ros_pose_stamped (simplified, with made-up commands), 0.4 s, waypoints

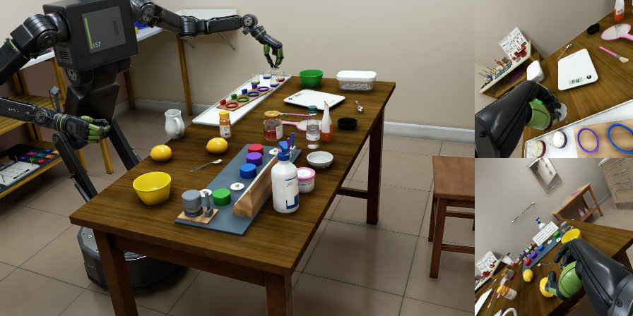R 375 -223 915, 41 87 -26, 90 -43 -1, 9, tips 18 30 106, 18 65 108, 6 43 74, -10 40 66, -21 39 60. L 352 677 882, 8 -4 -100, -93 -35 -6, 2, tips 15 -38 124, 24 -56 125, 6 -54 126, -10 -43 56, -22 -42 51. Base. Camera 1739 -1010 1514, -63 63 -45, 74 67 -9
right_pose: {position: {x: 0.3748, y: -0.2226, z: 0.9154}, orientation: {x: -0.671, y: -0.424, z: -0.512, w: 0.327}}
right_gripper: {position: 0.0095}
right_thumb: {thumb_x: 0.0177, thumb_y: 0.0296, thumb_z: 0.1064}
right_index: {index_x: 0.0177, index_y: 0.0646, index_z: 0.1076}
right_middle: {middle_x: 0.0065, middle_y: 0.0434, middle_z: 0.0737}
right_ring: {ring_x: -0.0096, ring_y: 0.0401, ring_z: 0.0659}
right_little: {little_x: -0.0213, little_y: 0.0393, little_z: 0.0599}
left_pose: {position: {x: 0.3522, y: 0.6772, z: 0.8816}, orientation: {x: -0.821, y: 0.570, z: -0.044, w: 0.005}}
left_gripper: {position: 0.0022}
left_thumb: {thumb_x: 0.0148, thumb_y: -0.0376, thumb_z: 0.1237}
left_index: {index_x: 0.0237, index_y: -0.0557, index_z: 0.1252}
left_middle: {middle_x: 0.0061, middle_y: -0.0539, middle_z: 0.1260}
left_ring: {ring_x: -0.0102, ring_y: -0.0427, ring_z: 0.0556}
left_little: {little_x: -0.0219, little_y: -0.0416, little_z: 0.0510}
base: {forward: 0.0000, left: 0.0000, turn_left: 0.000}

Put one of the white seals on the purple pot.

right_pose: {position: {x: 0.3748, y: -0.2225, z: 0.9154}, orientation: {x: -0.672, y: -0.424, z: -0.512, w: 0.327}}
right_gripper: {position: 0.0098}
right_index: {index_x: 0.0179, index_y: 0.0637, index_z: 0.1074}
right_middle: {middle_x: 0.0065, middle_y: 0.0434, middle_z: 0.0734}
right_ring: {ring_x: -0.0097, ring_y: 0.0400, ring_z: 0.0658}
right_little: {little_x: -0.0212, little_y: 0.0393, little_z: 0.0601}
left_pose: {position: {x: 0.3016, y: 0.7272, z: 0.8441}, orientation: {x: -0.899, y: 0.436, z: -0.035, w: 0.009}}
left_gripper: {position: 0.0000}
left_thumb: {thumb_x: 0.0160, thumb_y: -0.0492, thumb_z: 0.1199}
left_index: {index_x: 0.0219, index_y: -0.0478, index_z: 0.1223}
left_middle: {middle_x: 0.0060, middle_y: -0.0499, middle_z: 0.1244}
left_ring: {ring_x: -0.0105, ring_y: -0.0422, ring_z: 0.0561}
left_little: {little_x: -0.0212, little_y: -0.0408, little_z: 0.0519}
